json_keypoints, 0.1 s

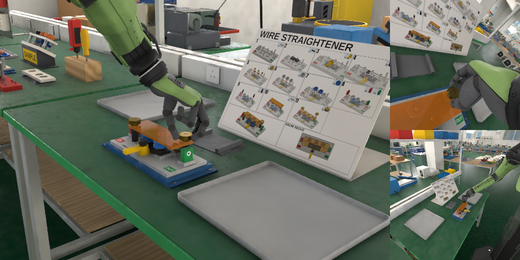R 226 -515 81, 0 -2 -100, 0 -100 2, 24, tips 8 28 123, 26 66 126, 5 68 126, -10 44 56. Base. Camera -655 -609 423, 93 8 -35, 8 -100 1
{"arm": {"points": [225.1, -512.5, 201.1, 225.8, -493.3, 80.6, 225.6, -537.4, 81.7], "thumb": [8.1, 28.0, 123.4], "index": [26.4, 66.5, 125.7], "middle": [5.5, 67.8, 125.6], "ring": [-10.1, 43.5, 55.6]}, "base": [0.0, 0.0, 0.000]}

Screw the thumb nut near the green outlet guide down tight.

{"arm": {"points": [225.1, -511.9, 201.3, 226.0, -486.6, 80.7, 225.6, -542.7, 81.9], "thumb": [11.1, 20.0, 123.4], "index": [25.4, 73.5, 124.7], "middle": [6.5, 74.8, 125.6], "ring": [-10.1, 41.5, 59.6]}, "base": [0.1, 0.0, 0.000]}
